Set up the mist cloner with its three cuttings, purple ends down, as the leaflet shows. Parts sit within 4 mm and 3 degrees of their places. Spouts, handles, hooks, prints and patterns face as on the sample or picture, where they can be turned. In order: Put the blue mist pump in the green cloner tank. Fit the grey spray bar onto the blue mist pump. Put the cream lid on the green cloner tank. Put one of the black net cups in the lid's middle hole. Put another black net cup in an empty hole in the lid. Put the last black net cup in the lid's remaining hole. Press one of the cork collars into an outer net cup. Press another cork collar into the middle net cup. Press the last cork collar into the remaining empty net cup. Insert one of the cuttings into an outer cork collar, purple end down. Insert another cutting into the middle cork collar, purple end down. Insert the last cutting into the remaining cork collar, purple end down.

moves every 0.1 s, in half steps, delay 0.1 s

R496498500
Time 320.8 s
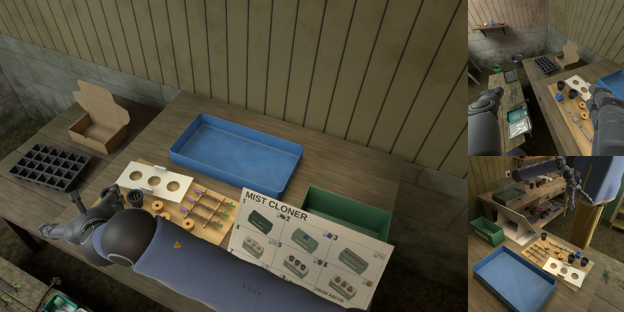C548 R407679367447556564579504562152t500408677i515590678m485590678e552667291

B502498504
B509492513
B518485525
B526478537
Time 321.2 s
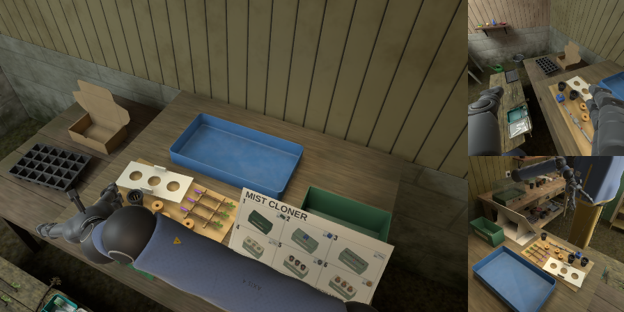C548 R406678368446556563577504564152t500408677i515590678m485590678e553667294

B534472548
R500500500 B540467557
B545464564
B548462568
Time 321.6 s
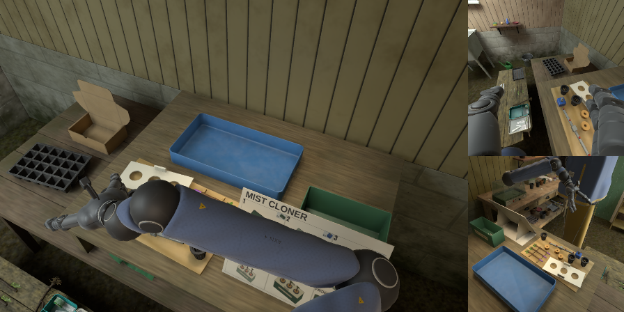C548 R408679375436556553566504575152t500408677i515590678m485590678e563667320

B549461569
B548461568
B546463565
B541467559
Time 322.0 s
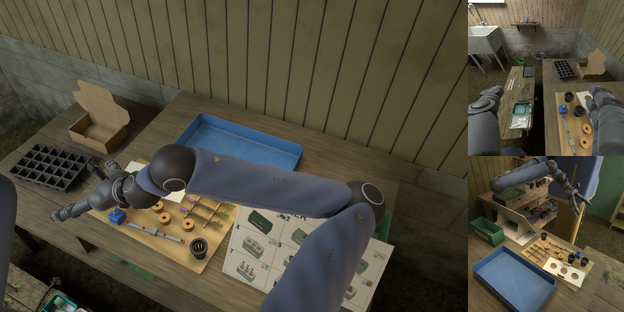C548 R406679384426556537547504588152t500408677i515590678m485590678e568667372

B536471551
B528476540
B520483529
B511491516
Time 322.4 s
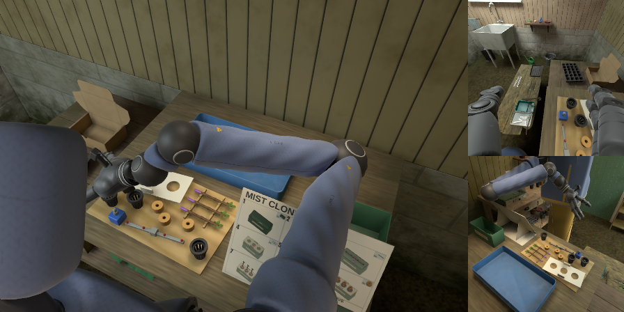C548 R404679389422556528536504593152t500408677i515590678m485590678e566666394

hold
hold
hold
hold
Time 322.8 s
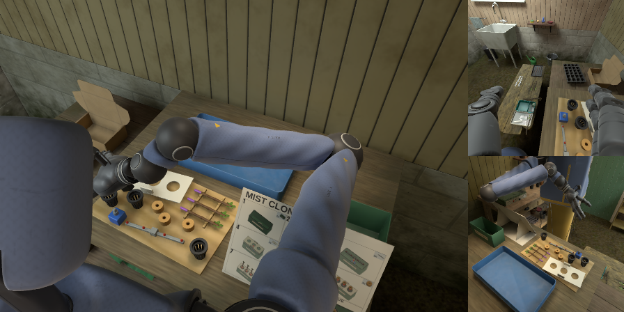C548 R403679388422556527534504594152t500408677i515590678m485590678e565666400

hold
R496494508494504498500t500507500i500493500m500493500
R491486514490508497500t500512500i500488500m500488500
R485484527482512493500t500511500i500489500m500489500
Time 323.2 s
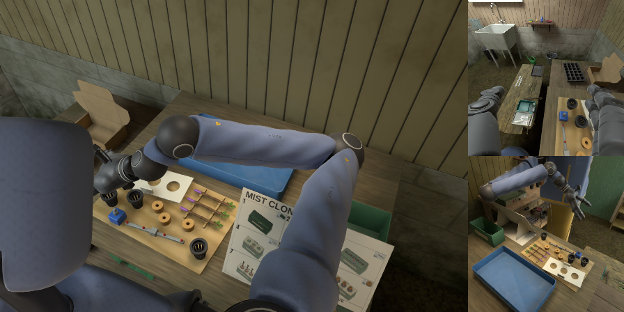C548 R403678390422557527537507593151t500412677i515586679m485586679e566665400

R484488537475518489500t500509499i500490499m500490499
R484500541473522489500t500507499i500490499m500490499
R486514537473524489500t500506500i500489500m500489500e479438517
R490528531473526489500t500506500i500488500m500488500e483424513
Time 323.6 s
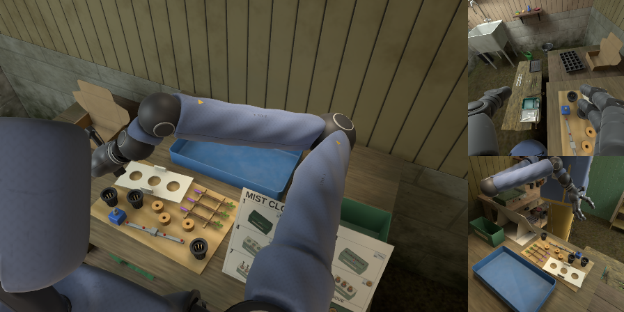C548 R400678399431568525552522582122t500425677i515570678m485570678e558650406

R491536522473526487500t500507500i500488500m500488500e481440515
R491542516475526487500t500508500i500488500m500488500e475438513
R491544516477528487500t500508500i500488500m500488500
R493544516477528487500t500508500i500488500m500488500
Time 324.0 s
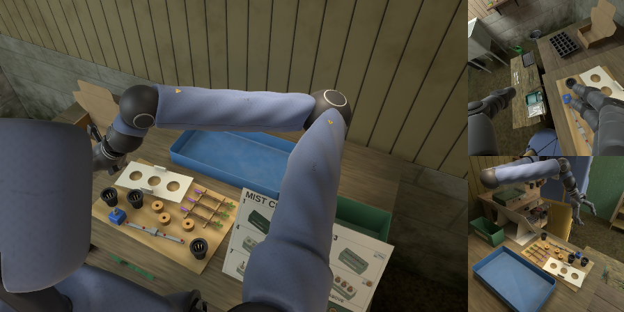C548 R399687404441577524567531567102t500433677i515557678m485557678e553639408

R493548512477528489500t500509500i500488500m500488500e470442508
R493550512479530489500t500509500i500490500m500490500e466436508
R493548512481530487500t500510500i500495500m500495500e456468510
R493552510481530487500t500509500i500496500m500496500e450464509
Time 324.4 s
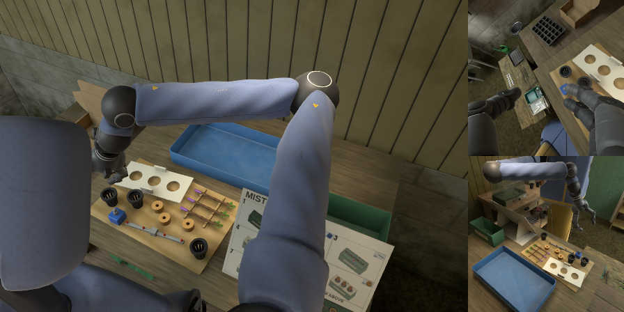C548 R398698407453585522583534544078t500443677i515544678m485544678e545628411

R493550512481532487500t500511500i500498500m500498500e452462508
R493550510483532487500t500502500i500497500m500497500e444468507
R493552510485532487500t500510499i500491499m500491499e442460505
R493554510485532487500t500501500i500499500m500499500e442474505
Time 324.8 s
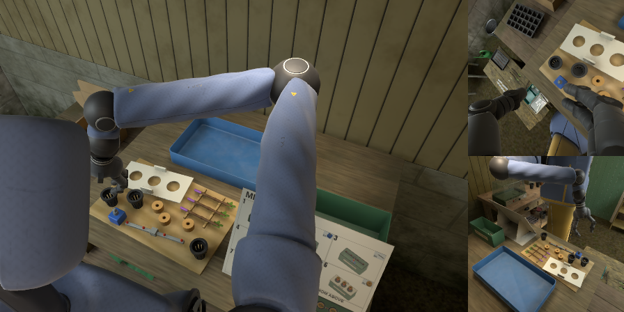C548 R397712410468593519594529515064t500453677i515540678m485540678e529618413

R493550510487534487500t500511499i500494499m500494499e442496507
R493554510489534487500t500501500i500504500m500504500e432484503
R493552510489534487500e434476501
R493552510491534486500e428486500
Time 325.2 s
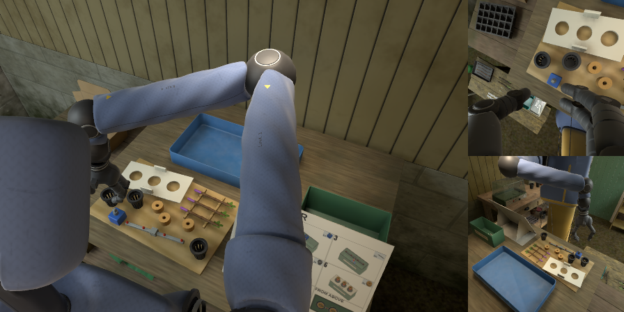C548 R397722413480597517597521491056t500459676i515538677m485538677e519616414

R493554510491534484500e424482498
R493550510493532486500e430492498
R493544510495530488500e440512499
R494534504497522490500e456520500
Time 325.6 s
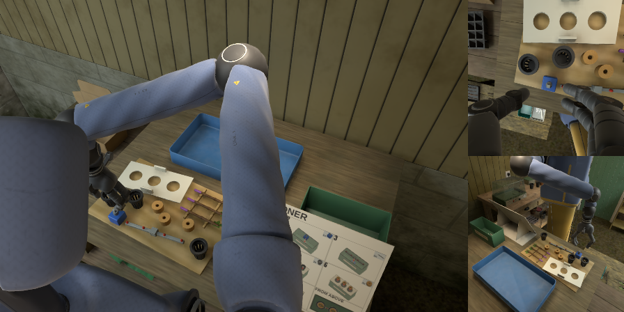C548 R396736416496599513592509463061t500458676i515541678m485541678e500613414

R498520502500514494500e470518500
R500508500500508496500
R500502498
hold
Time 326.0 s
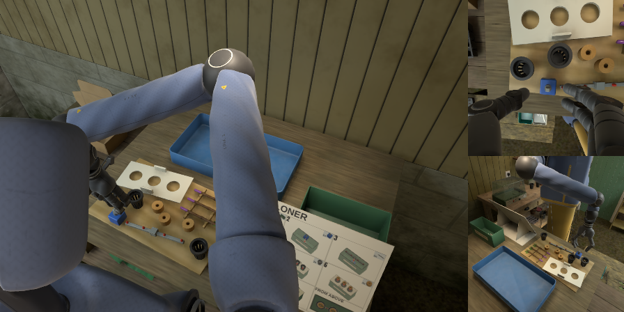C548 R396739416500599512590505456061t500458676i515541678m485541678e496615414

hold
hold
hold
R498498498
R498496496
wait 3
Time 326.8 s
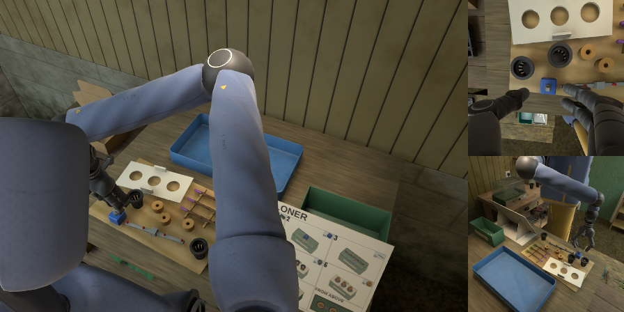C548 R395739416500599513590505456061t500458676i515541678m485541678e496615414

R500512498498500498500
R500526498
R498542496496502496500
R500554494494502494500
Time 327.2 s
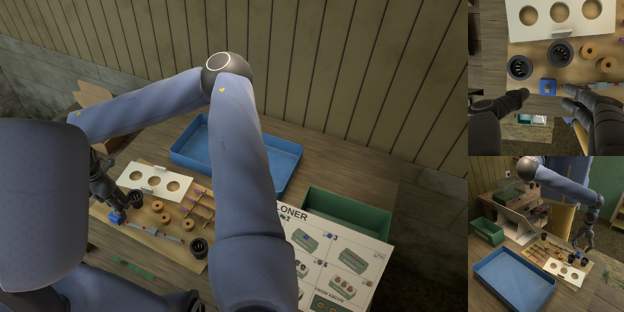C548 R395744416502599510590503456061t500458676i515541678m485541678e494619415

R500552496496500494500
R500542496498500496500
R500532496
R500524496
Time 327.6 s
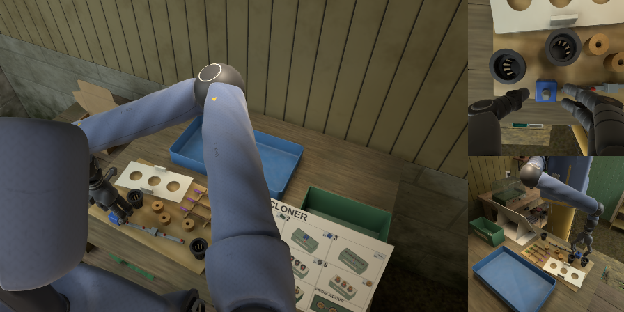C548 R396754415505600507589499455061t500458676i515541678m485541678e491625415

R500512498500500500500
hold
hold
Rt500504500i500496500m500496500
Rt500512500i500489500m500489500
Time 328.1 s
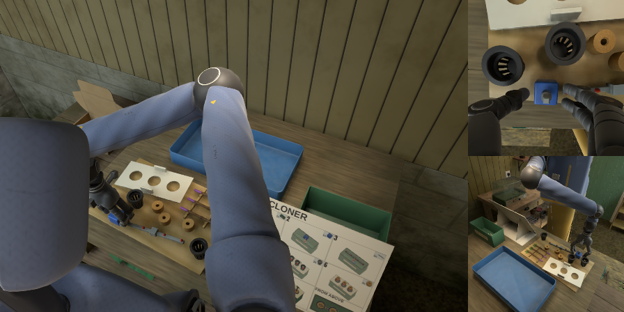C548 R396756415505600507589499455061t500458676i515541678m485541678e490627415

Ri500489500m500489500
Rt500510500i500489500m500489500
Rt500503499i500498500m500498500
Rt500508498i500495499m500495499
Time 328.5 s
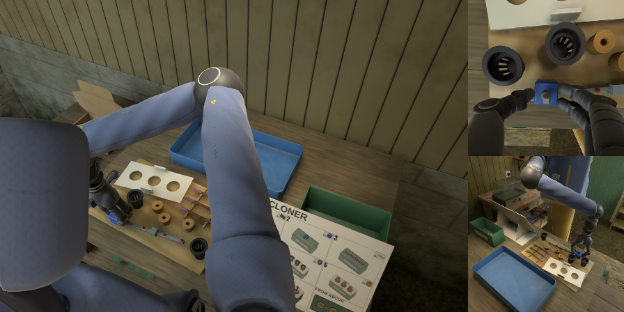C548 R396756415505600507589499455041t500468677i515531678m485531678e490627415

Rt500514495i500491497m500491497
Rt500514495i500490497m500490497
Rt500516495i500488497m500488497
Rt500515496
hold
Rm500488497
hold
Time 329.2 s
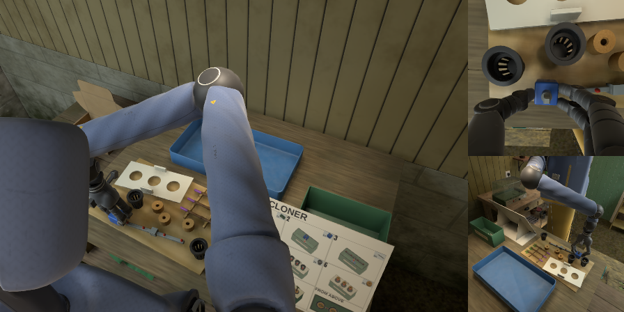C548 R396756415505600507589499455039t500469676i515531678m485531678e490627415

R500494498
R500480498
R502460498
R512444497e520450499
R524432495502500502500e522414493
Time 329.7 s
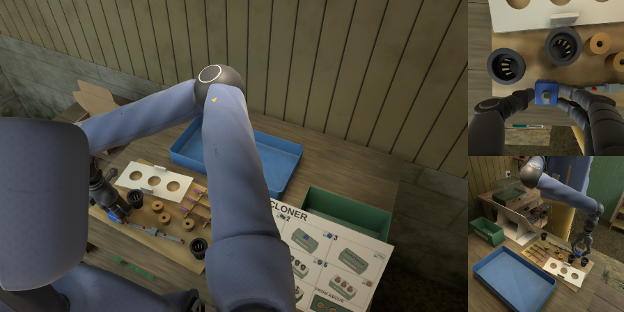C548 R396752415505600507589499455039t500469676i515531678m485531678e491625415

R546426494506500504500e550414493
R570426492508498504500e578432494
R582428492508498504500e594442493
R584428492506500504500e598446489
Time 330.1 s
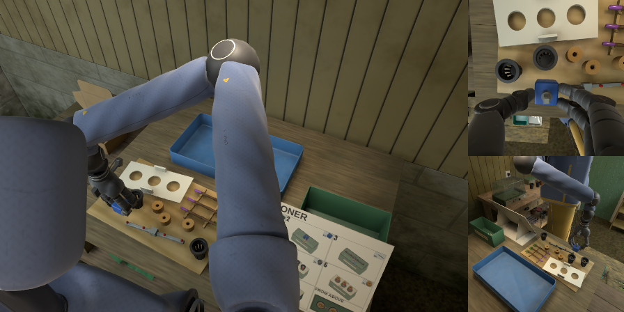C548 R408736414502599513590504456039t500469676i515531678m485531678e507604413

R582428494508500504500e597444483
R580428492508500504500
R580428492508500504500
R580428492508500504500
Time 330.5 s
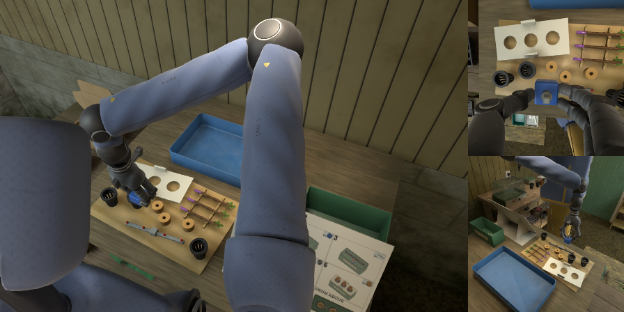C548 R426720413498598519589510456039t500469676i515531678m485531678e528592408

R580428492508500504500
R580430494508498502500
R580430494508498502500e600454453
R578430492508500504500e601456445
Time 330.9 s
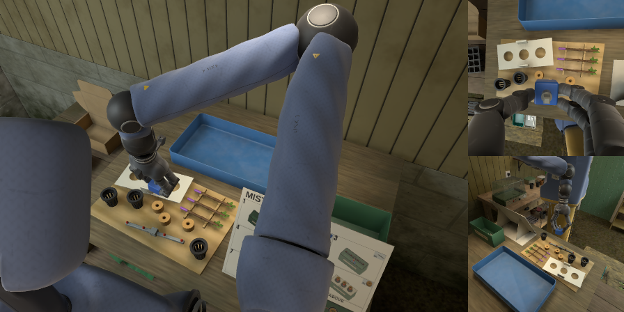C548 R442707412495597526589515458039t500470676i515531678m485531678e545584401

R582432492508500502500e605464441
R586438492508500502500e607472434
R588442492506500500500e609478430
R590446491506500500500e606486426
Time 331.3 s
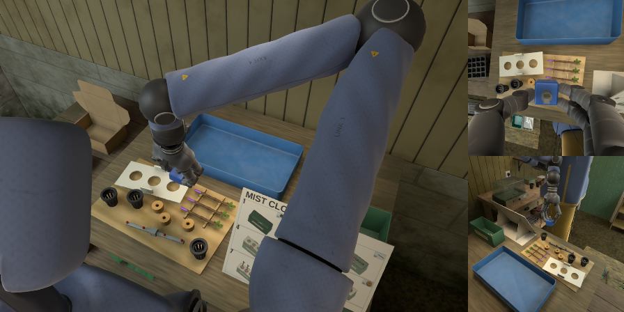C548 R461692410493594532589521460039t500470676i515531678m485531678e568575388

R592454493506500498500e604492425
R596464493504502496500e598494421
R600478493502502494500e584476412
R600490491502500492500e578482414
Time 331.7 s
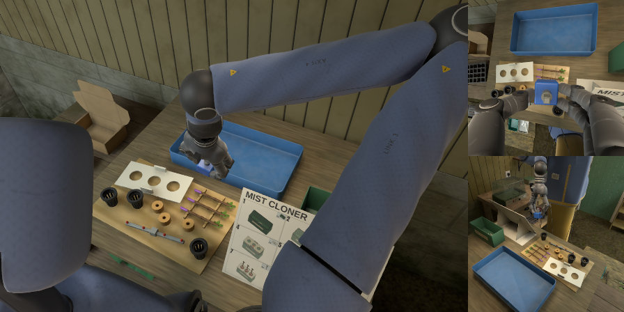C548 R482683409494593536589522460039t500470676i515531678m485531678e590572370

R600500491500500492500e580512424
R602514493496502492500e581538434
R602522495494502494500e581548434
R600528493494502494500e579552434
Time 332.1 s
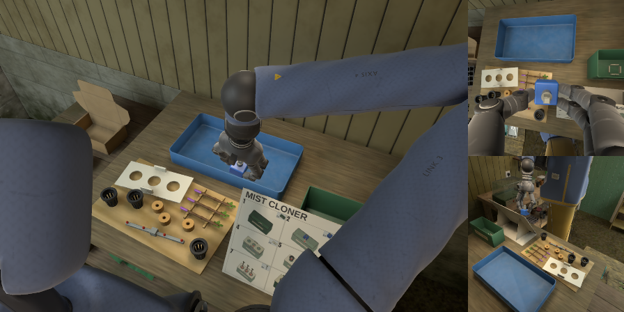C548 R508684407499594535590516459039t500470676i515531678m485531678e611575349

R596532493494500494500e573556434
R592536493492500496500e567558435
R592540493490502497500e561558437
R594542493490500497500e555558437
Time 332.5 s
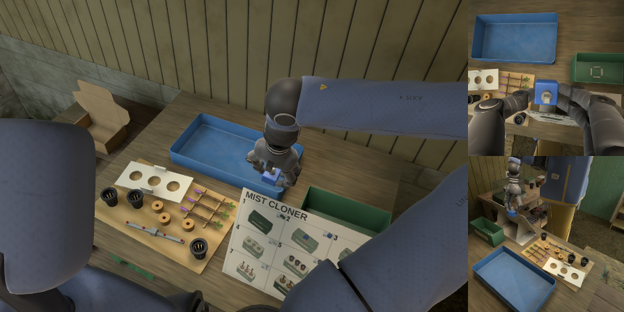C548 R530692406500596529590512458039t500470676i515531678m485531678e625587335

R594546493490500497500e551558437
R592546493490500497500e545554442
R590546493490500497500e541554444
R592544493490502499500e531546446
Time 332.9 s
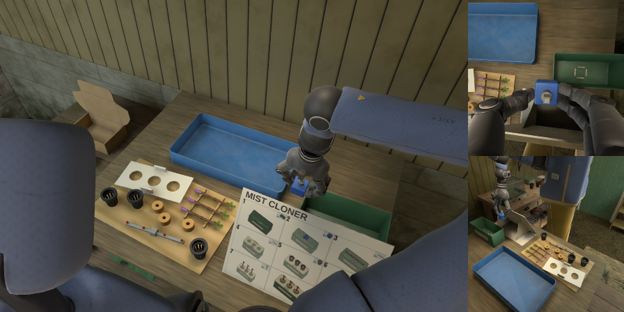C548 R549702405502598522590508458039t500470676i515531678m485531678e633596326

R592544495490502499500
R592544493490500497500
R592546493490500497500
R586546496490500497500e516532469
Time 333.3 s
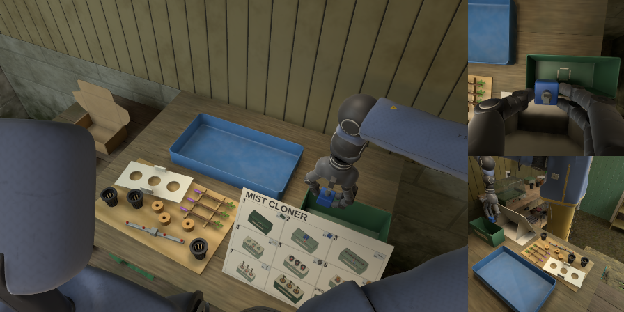C548 R572714403502599512590503457039t500470676i515531678m485531678e640607313

R566550497492500496500e509526486
R542552496e506526494
R518544497498500498500e506530498
R502532498
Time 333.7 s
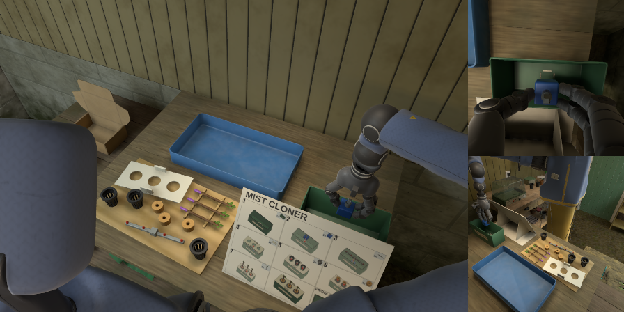C548 R586726402503600506590500457039t500470676i515531678m485531678e642613311

R496516498
R496502498
hold
R498496498
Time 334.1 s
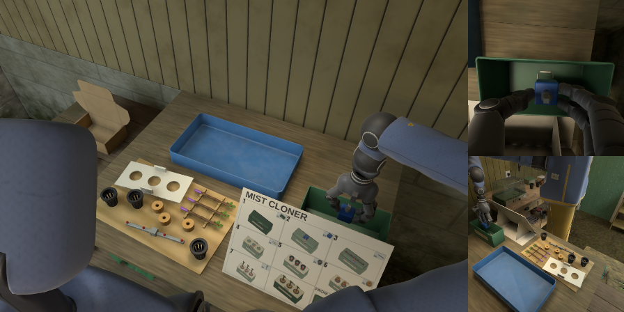C548 R586730402503600506590500457039t500470676i515531678m485531678e642614312

hold
hold
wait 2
R496494500
R494494500
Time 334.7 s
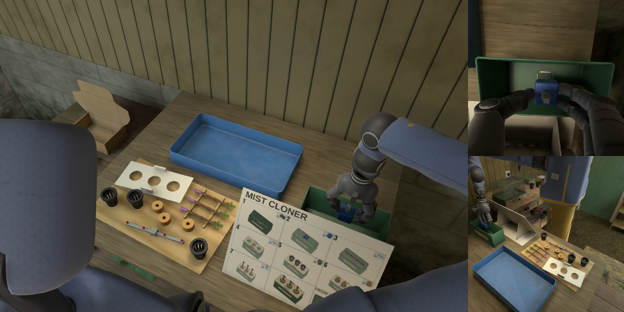C548 R586730402503600506590500457039t500470676i515531678m485531678e642614312

hold
hold
hold
R498510498502500500500
R496526500
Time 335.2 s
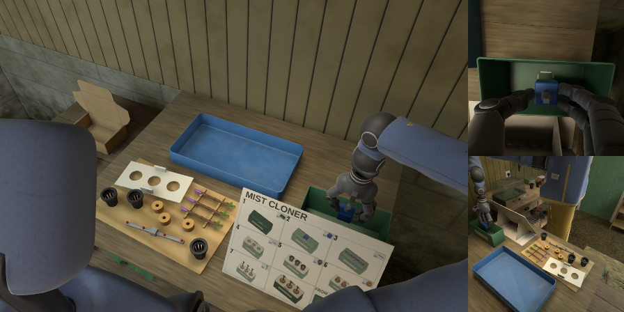C548 R586730402503600506590500457039t500470676i515531678m485531678e642614312

R496542500504498500500
R496554500
R498558498
R498556498
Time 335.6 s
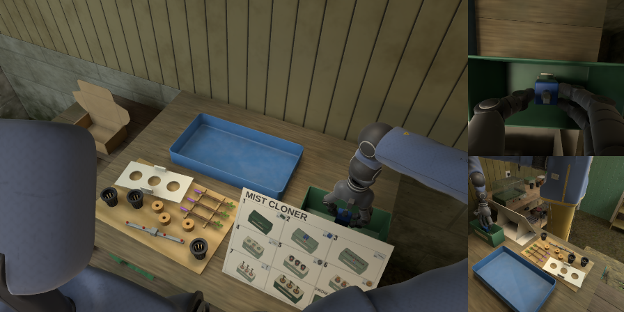C548 R585742403503600508591500458039t500470676i515531678m485531678e642620314

R498548498
R498538498e506534496
R498526498
R498520496
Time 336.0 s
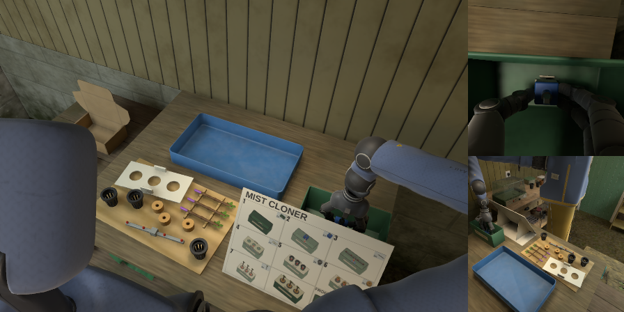C548 R585752403503600508591501458039t500470676i515531678m485531678e642625316

R496516498
R496512498
R498506500
R498500498
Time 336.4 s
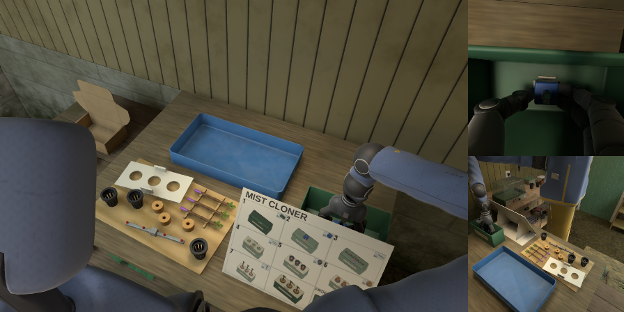C548 R585756403503600508591501458039t500470676i515531678m485531678e642627317

hold
hold
R498500498t500511497i500491498m500491498
Rt500504499i500497499m500497499
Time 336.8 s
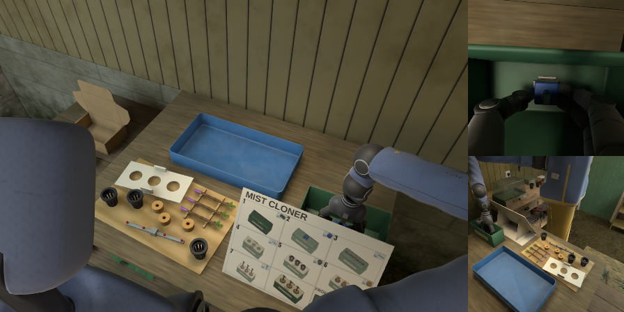C548 R585756403503600508591501458038t500469676i515530678m485531678e642627317

Rt500499500i500501500m500501500
Rt500498500i500502500m500502500
Rt500497500i500504500m500504500
Rt500496500i500505500m500505500
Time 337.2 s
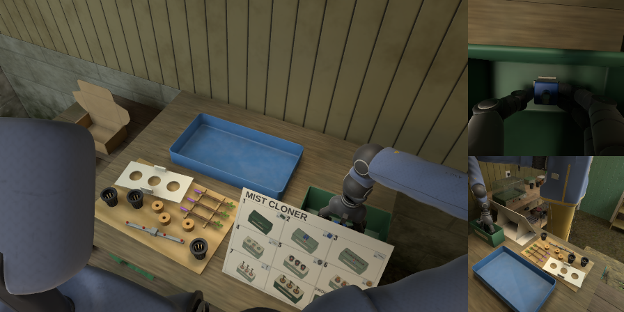C548 R585757403503600508591501458044t500467676i515533678m485533678e642627317

Rt500493500i500506500m500505500
R498496498t500495500
Rm500502500
hold
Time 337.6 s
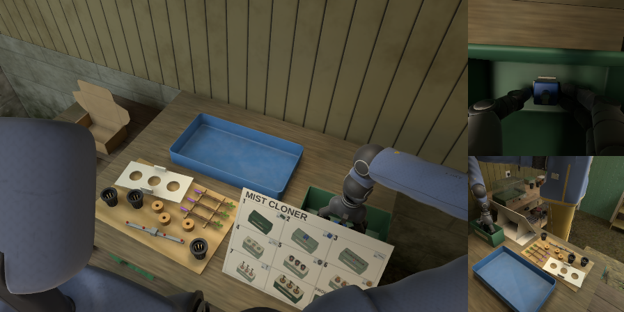C548 R585757403503600508591501458054t500461676i515538678m485537678e642627317

R498494498
R498478498
R498456498t500504500i500496500m500497500
R496428500t500511500i500489500m500489500
R496406500t500511500i500489500e505470478
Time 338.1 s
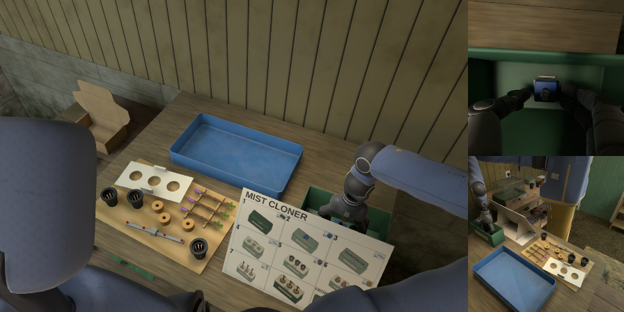C548 R585750403503600509591501458052t500462676i515537678m485537678e642625314

R496394500500500500500t500501500i500499500m500499500e503466478
R490394503t500506498i500496499m500496499e501466484
R463412514504500500500t500501500i500500501m500500501e494466506
R431436528508498500500t500508498i500494499m500494499
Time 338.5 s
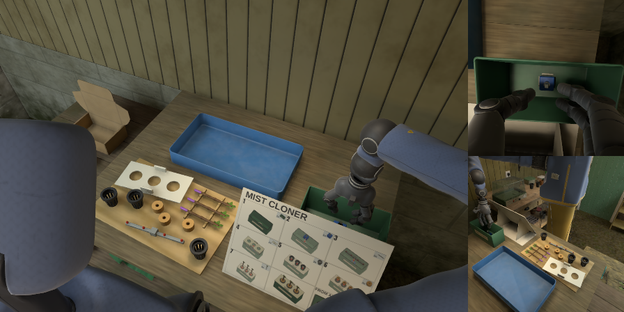C548 R584729404503599510591502458036t500471676i515529677m485529677e642617311

R410458541510498499500t500510497i500491498m500491498
R400474545512498499500t500500501i500498500m500498500
R398482543514498499500t500500501i500499500m500499500e470482572
R398480541516498499500t500504500i500496500m500496500e468478570
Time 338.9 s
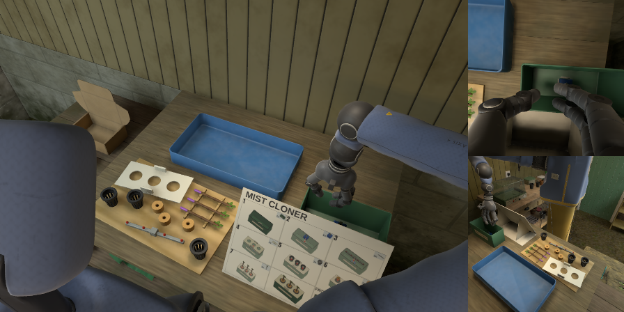C548 R565721413503598518591504460024t500477675i515524677m485524677e636611327

R398480541516498499500t500497501i500501501m500501501e466484572
R396482539514498501500m500502501e460486574
R396482539514498501500e454486576
R396482537514498501500e450488577
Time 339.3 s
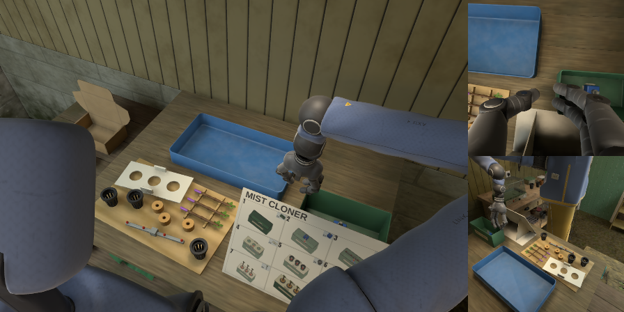C548 R545718422504596528592508461026t500475676i515524678m485524678e629607341

R394486533512498501500e446488577
R393488527510498503500e444492573
R391488522508496504500e442494571
R391490514506496504500e437494569
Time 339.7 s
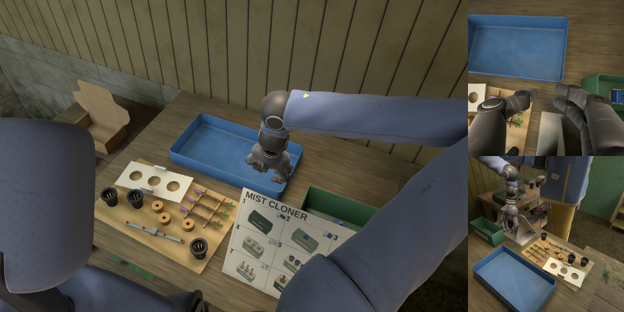C548 R523715430503593536592512463029t500473676i515525678m485525678e615603360

R390498500502496506500e435498565
R389506488498496508500e439506559
R393516477496496508500e441512557
R396524469494498506500e441518557
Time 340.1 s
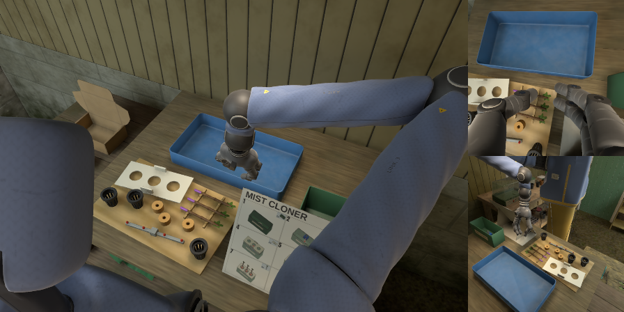C548 R496716431497593537593516466030t500473676i515525678m485525678e595601380

R400526463492498506500e439518553
R402530459490496507500
R402532457490496507500
R404534457490496507500
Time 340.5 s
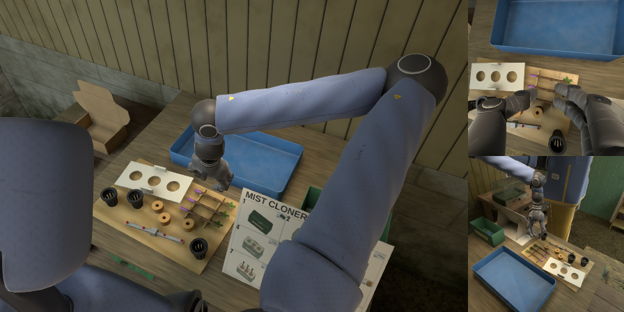C548 R477722424493594533593518467030t500473676i515525678m485525678e583604390

R406538455490496507500e434534543
R406538455490496507500
R407538453490496507500
R407536453490496507500
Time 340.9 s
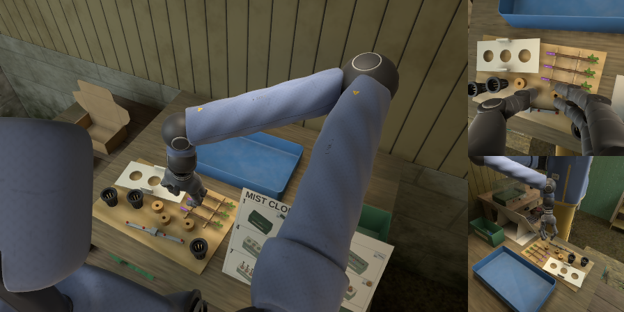C548 R453731413488596524593520468030t500473676i515525678m485525678e562613403

R412534454490498507500
R418532460490498505500
R438524469492498504500e457528516
R461514480496498504500e478516507
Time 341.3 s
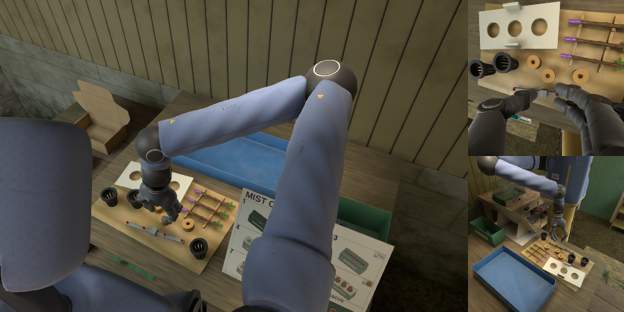C548 R435739404484597517592521468030t500473676i515525678m485525678e547621410

R481506489498498502500e496512502
R494500494e504508500
Re508508500
hold
